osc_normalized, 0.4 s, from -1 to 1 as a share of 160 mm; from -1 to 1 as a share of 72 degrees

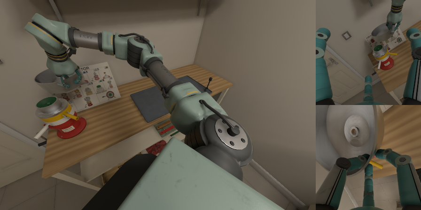R 688 -148 333, 47 4 -88, -88 -9 -47, 17, tips 0 -3 145, 19 13 148, -19 12 147. L 441 187 518, 80 -59 -9, -59 -80 3, 142, tips 0 82 147, 71 -41 147, -71 -41 147. Base. Head -52 45. Camera 77 -63 618, 43 -56 -71, -79 -62 0

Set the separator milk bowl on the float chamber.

[-0.049, 0.475, 0.107, 0.001, 0.004, 0.096, 0.98, 0.000, 0.000, 0.000, 0.000, 0.000, 0.000, 0.000, 0.000, 0.000, -0.001, 0.005, 0.000, 0.000, 0.000, 0.000, -1.00, 0.000, 0.000, 0.000, 0.000, 0.000, 0.000, 0.000, 0.000, 0.000, 0.000, 0.000, 0.000, 0.000, 0.000]
